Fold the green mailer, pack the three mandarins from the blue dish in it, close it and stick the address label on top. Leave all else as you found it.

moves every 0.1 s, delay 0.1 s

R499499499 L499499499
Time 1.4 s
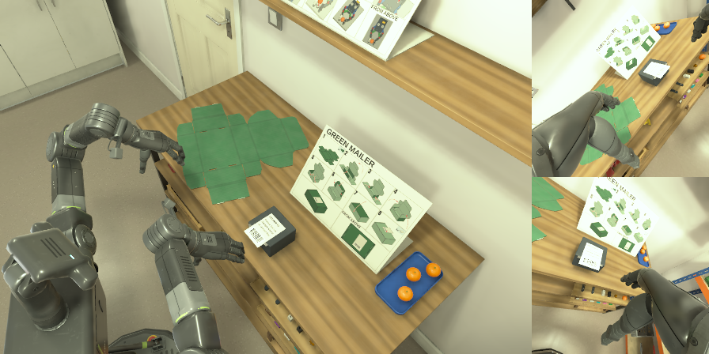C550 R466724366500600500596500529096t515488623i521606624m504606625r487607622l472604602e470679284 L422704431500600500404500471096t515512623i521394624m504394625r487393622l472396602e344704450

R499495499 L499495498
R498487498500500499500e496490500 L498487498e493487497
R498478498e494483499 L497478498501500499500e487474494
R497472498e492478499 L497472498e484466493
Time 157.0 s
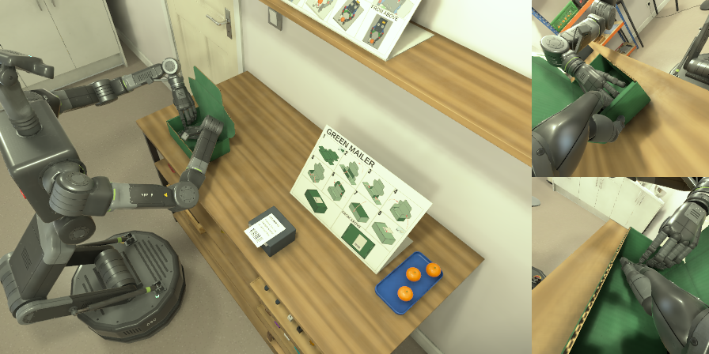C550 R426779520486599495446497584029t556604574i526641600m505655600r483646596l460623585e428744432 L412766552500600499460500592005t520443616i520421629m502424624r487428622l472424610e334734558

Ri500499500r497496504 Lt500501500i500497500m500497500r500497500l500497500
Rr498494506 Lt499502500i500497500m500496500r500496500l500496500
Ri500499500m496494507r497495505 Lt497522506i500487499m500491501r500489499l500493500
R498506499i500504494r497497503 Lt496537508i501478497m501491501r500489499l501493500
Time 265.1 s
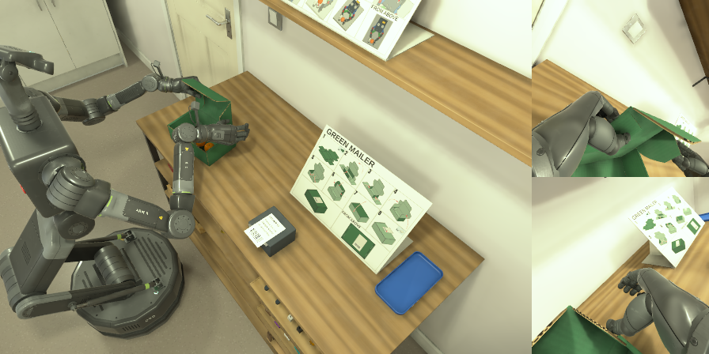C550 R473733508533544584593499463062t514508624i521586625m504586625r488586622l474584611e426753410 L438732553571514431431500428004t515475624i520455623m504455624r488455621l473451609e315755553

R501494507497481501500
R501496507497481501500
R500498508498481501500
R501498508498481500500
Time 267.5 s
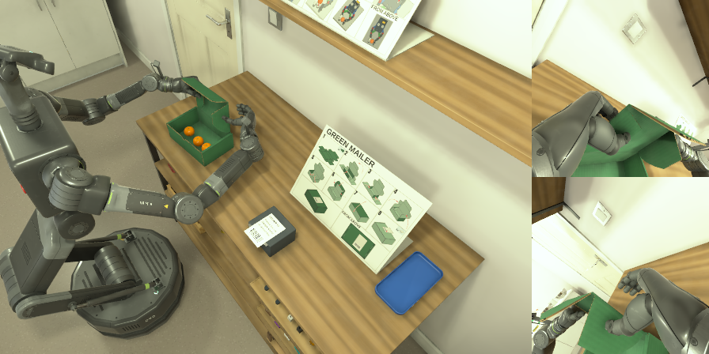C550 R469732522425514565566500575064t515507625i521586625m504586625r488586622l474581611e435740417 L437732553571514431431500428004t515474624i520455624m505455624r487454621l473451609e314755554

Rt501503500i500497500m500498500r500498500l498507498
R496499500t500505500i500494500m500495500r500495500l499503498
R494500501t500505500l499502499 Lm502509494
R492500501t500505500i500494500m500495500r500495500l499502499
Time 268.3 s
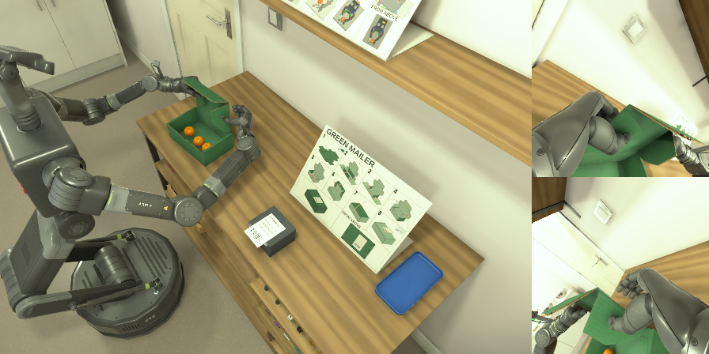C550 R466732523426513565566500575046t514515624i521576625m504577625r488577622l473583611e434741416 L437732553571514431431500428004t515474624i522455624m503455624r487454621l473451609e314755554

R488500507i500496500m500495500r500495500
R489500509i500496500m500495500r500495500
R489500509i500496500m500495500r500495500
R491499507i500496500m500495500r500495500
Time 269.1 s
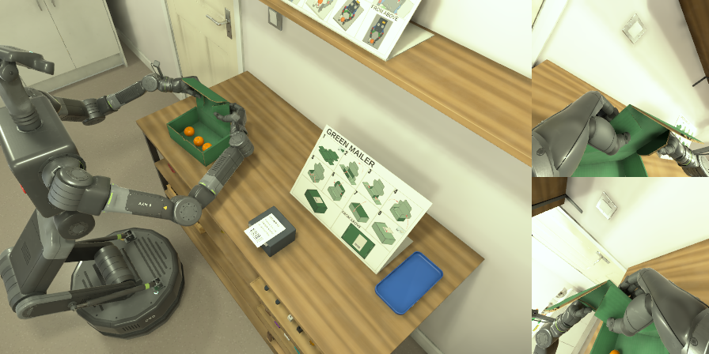C550 R460732528426514565566500575039t515511624i521566625m504564625r488565622l472590609e433743417 L438732553571514431431500428004t515474624i522455624m503455624r487454621l473451609e314755554

R501499503i500496500m500495500r500495500
R501499502i500496500m500495500r500495500
R501499502i500496500m500495500r500495500
R501499502i500496500m500495500r500495500
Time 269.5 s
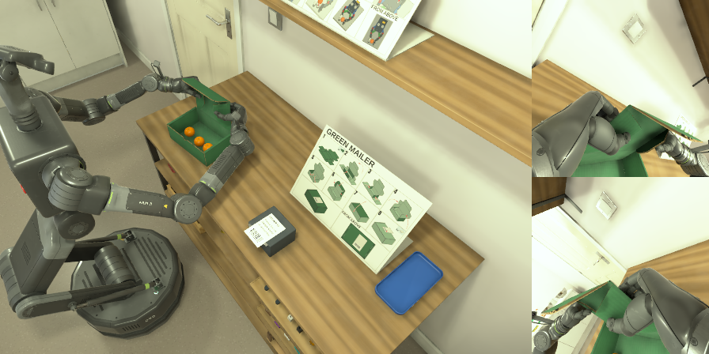C550 R460732530426514565566500575033t515511624i521560625m504557626r488558622l472590609e433742419 L438732553571514431431500428004t515474624i522454624m503455624r487454621l473451609e314755553

Ri500495500m500495500r500495500
R500499500i500495500m500495500r500495500
Ri500495500
Ri500495500
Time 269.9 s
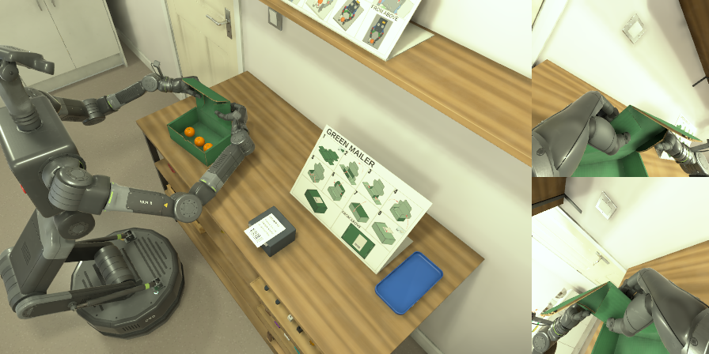C550 R461732530426514565566500575028t515511624i521555625m504552626r488552622l472590609e433742420 L438732553571514431431500428004t515474624i522454624m503455624r487454621l473451609e314755553

Rt500507500i500499499m500499499r500496500
Rt501514499i499497498m500498498
Rt501522497i499494497m500496498l500499500
Rt502525495i499492496m501494497r500496498 Lt501477493m502510494r501502499
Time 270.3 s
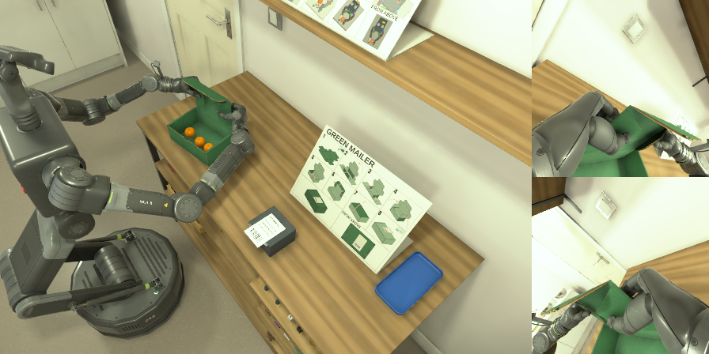C550 R461732530426514565566500575018t515517624i521551624m504550625r488549622l472590609e433742420 L438732553571514431431500428004t515474624i522454624m503455624r487454621l473451609e315755553

Rt501517496i500492496m501494497r501495497
Rt501513497i499489497m501490497r501495497l500498501
Lm501511493r500501500
Rt500514497i499489497r500497498
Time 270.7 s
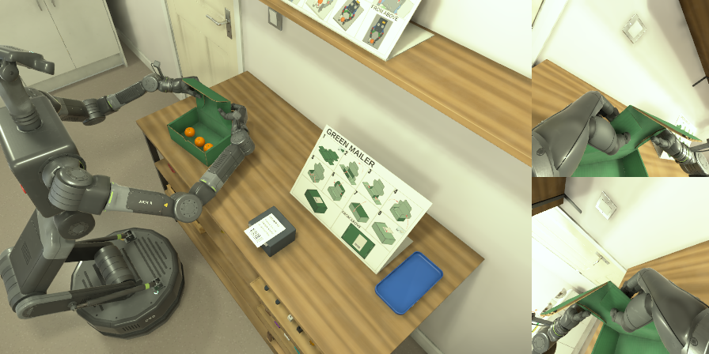C550 R461732530426514565566500575004t516527623i520547624m505547624r488546620l472589609e433742420 L438732552571514431431500428004t515474624i522454624m505455624r488455621l473451609e315755553

Rt501517496i500488495r500498499l500501500
Rt501519495r500499500
Rt501520495
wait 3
R499498499t500511497i499494497m499496497 L499499500t500487497i499503499m501506496
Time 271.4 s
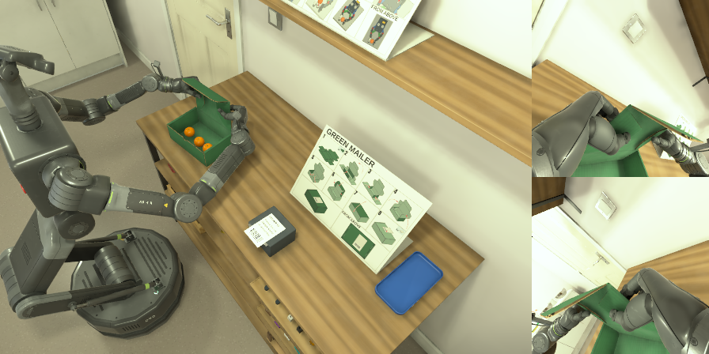C550 R461732530426514565566500575004t516526624i521545624m505545625r488545620l472588610e433742420 L438732553571514431431500428004t515474624i522455624m504455624r487455622l473451609e314755553

R500498498t500501500i500499500m500499500r500499500l500501500e502496499 L498499500t500499500i500501500m500501500r500501500
R501498498t500499500i500501500m500501500r500501500e502496498 L497498501t500501500i500499500m500499500r500499500l500499500
R502498496t500499500i500501501m501502500r500502500l500502499 L496498502t500501500i500498501m498498500r500498500l500498500
R505499493t500499500i500502501m500502500r500504500l500502499 L493499505t500501499i500497501m500498499r500497500l500497500
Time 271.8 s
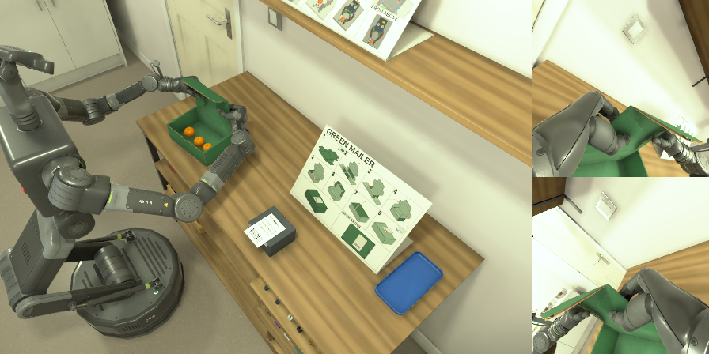C550 R461732530426514565566500575007t516524624i521546624m505546625r488545620l472589609e433741419 L437732553571514431431500428007t515477624i521455624m505454625r487454622l473451609e314755553

R509499489t500498500i500502501m500503500l500503499 L489499508t500501500i501496502m499497500r500496500l500496500
R511499486t500495500i500510501m501513500r500510501l500507497 L486499510t500505500i501487501m500489501r499486501l500491500e486496507
R511499485t500490499i501523499m501525502r500521502l500511495 L485499511t500509500i500476499m499477502r499479500l499481500
R512498483t500485499i499528496m500527501r500525501l500511495 L483499511t500515500i499473499m500474502r499474501l499480501
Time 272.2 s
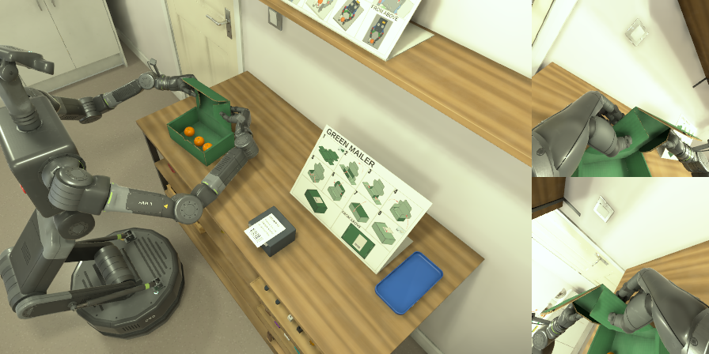C550 R465732525426514565566500575021t516518625i521553626m506555625r488553621l472594607e434741418 L433732557571514431431500428019t515481624i522446626m504447625r487445622l473444609e310754555

R513499481t500482499i499528498m499522499r500523500l500507497 L481499512t500516500i499476500m500477500r501478500l500479501
R515498478t499486500i499519501m498513499r500519500l500504498 L478498515t500514500i499483500r501485500l500480500
R516498474t499494500i500509502m499509499 L475499517t500506500i500490500m500489499r501489499l501486499
R516498467t500501501m499505500 L470497520t501500500
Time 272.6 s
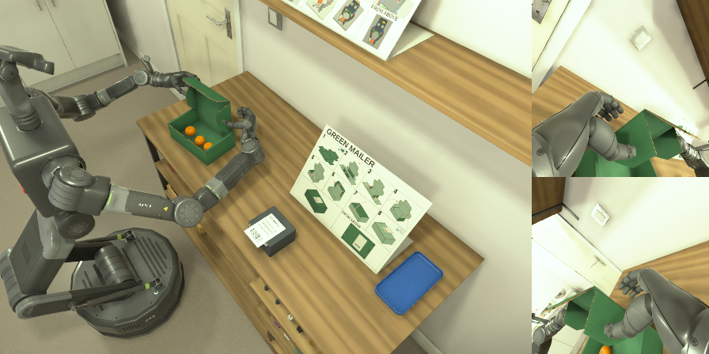C550 R471732517426514566566500575068t515500624i521585625m505582626r488582622l472604603e435740414 L425732563571514432431500428065t515499624i521417625m504420625r487419622l472416610e303753557

R515498462t500504501 L467495522t500496500
R515495454t500505500 L467490520503500502500t500495500
R513495451t500505500e502495469 L471487514505500505500t500495500
R510495456t500505500 L481482504509501509500t500496500
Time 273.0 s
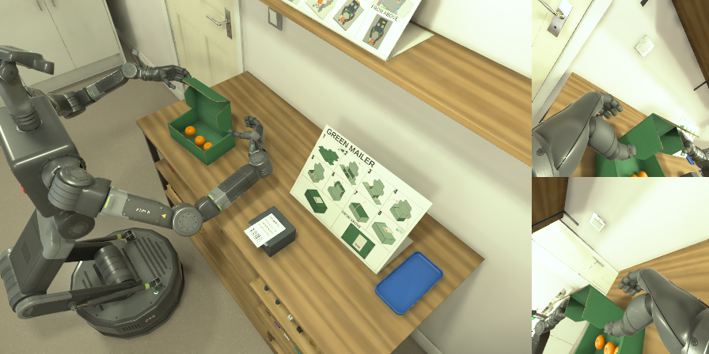C550 R477731501426514566566500575066t515504625i521586625m504585625r488585622l472604602e436739406 L412730571571517432431500428066t515495624i521414625m504414625r487414622l473412609e293750559

R507496467 L491480495512501513500
R503498482 L497479491514500515500
Rl500499500 L497479491514500515500
Rl500498501 L496479491514500514500
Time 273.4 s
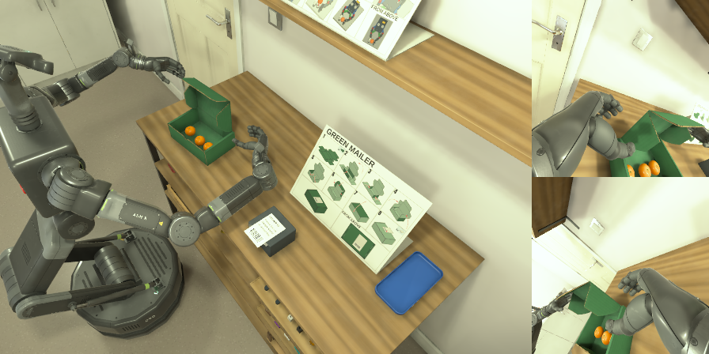C550 R480730490426514566566500575063t515507625i521586625m504585625r488585622l472604602e436738397 L408723570566540436431500428063t515492624i521414625m504414625r487414622l473412609e289739567

Rl500498501 L496479490515500514500
Rl500498501 L496479490515500514500
Rl501496502 L497479489515500515500
L499480489514501515500
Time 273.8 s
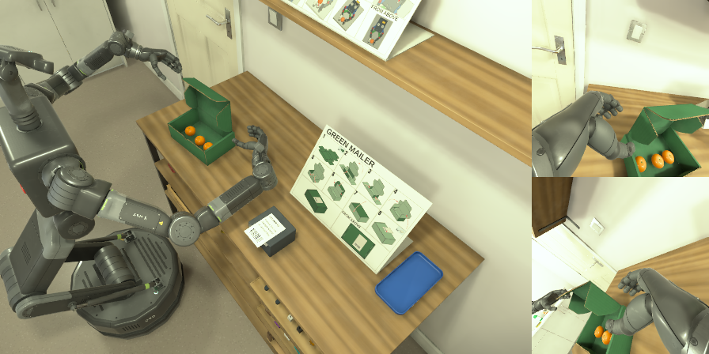C550 R480730490426514565566500575063t515508625i521586625m504585625r488585622l472601604e436738397 L406716567555565447431501428063t515492624i521414625m504414625r487414622l473412609e294728572

Rl500496502 L501480488514501515500
Rl500496502 L508481488514501514500
Rl500496502 L515482486514500514500
Rl501496502 L524483485514500515500
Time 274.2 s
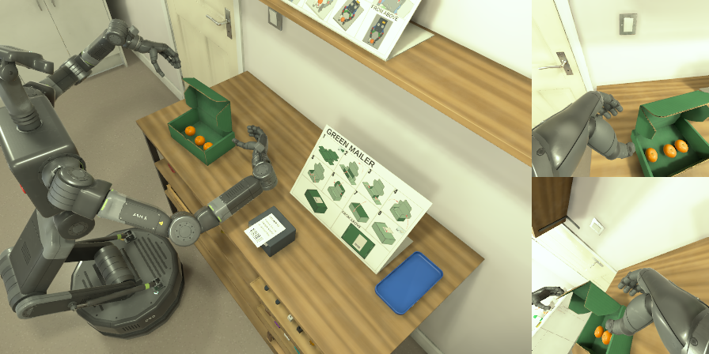C550 R480730490426514565566500575063t515508625i521586625m504585625r488585622l472596606e436738397 L408710563539583462430500428063t515492624i521414625m504414625r487414622l473412609e307719576

Rl500497502 L531484483514500515500
Rl500497501 L536484482515501514500
Rl500497501 L538485481515501514500
Rl500497501 L539486482515500514500
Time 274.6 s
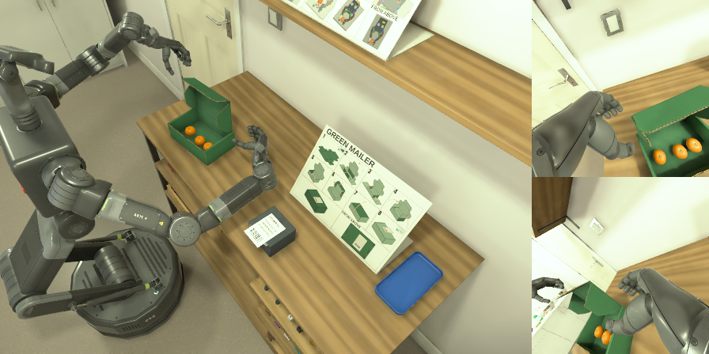C550 R480730490426514565566500575063t515508625i521586625m504585625r488585622l472592608e436738397 L420704557520596480430500429063t515492624i521414625m504414625r487414622l473412609e330706572

Rl500496501 L539487481514500514500
L538491478512500511500
L536497475509500508500e536473467
L530503475e525478474
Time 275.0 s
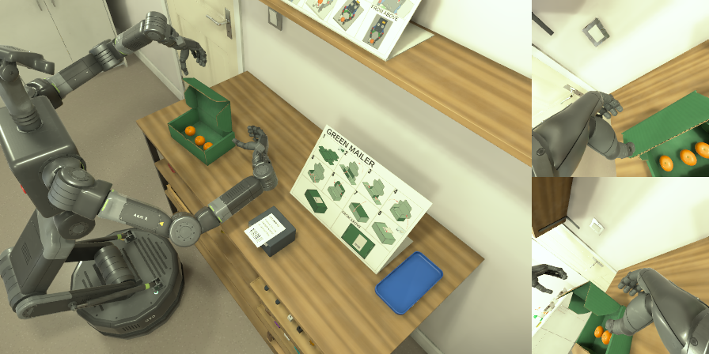C550 R480730490426514565566500575062t515508625i521586625m504585625r488585622l472588609e436738397 L436700549502600497430500429063t515492624i521414625m504414625r487414622l473412609e351692560

L522505480
L511504489
hold
hold
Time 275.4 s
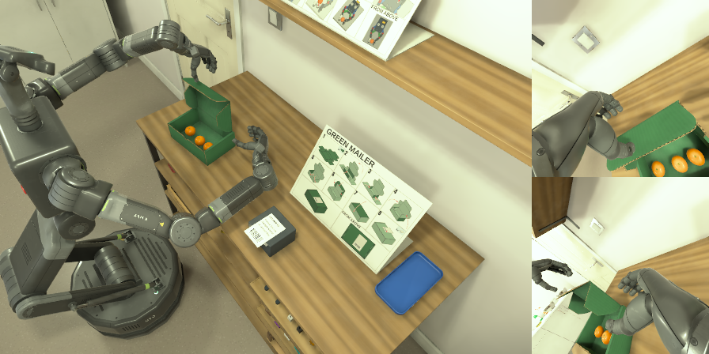C550 R480730490426514565566500575062t515508625i521586625m504585625r488585622l472588609e436738397 L444702542500600500430500429063t515492624i521414625m504414625r487414622l473412609e359686551

L498499500
hold
L499501500
L499506501
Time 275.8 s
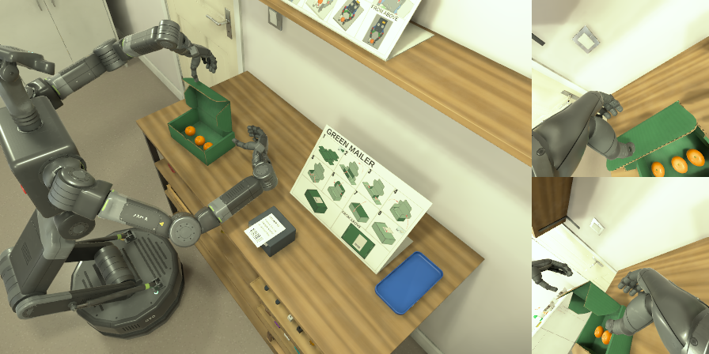C550 R480730490426514565566500575062t515508625i521586625m504585625r488585622l472588609e436738397 L444702542500600500430500429063t515492624i521414625m504414625r487414622l473412609e359686552

L499512502
L498516502
L496518499
L493517495
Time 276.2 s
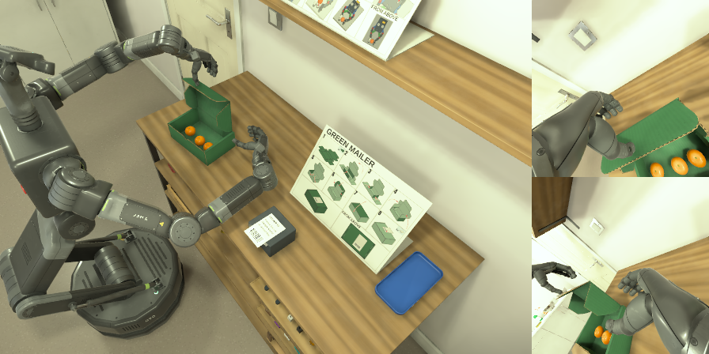C550 R480730490426514565566500575062t515508625i521586625m504585625r488585622l472588609e436738397 L444707543500600500430500429063t515492624i521414625m504414625r487414622l473412609e359689553

L490515491
L487514489
L487515489
L488517490
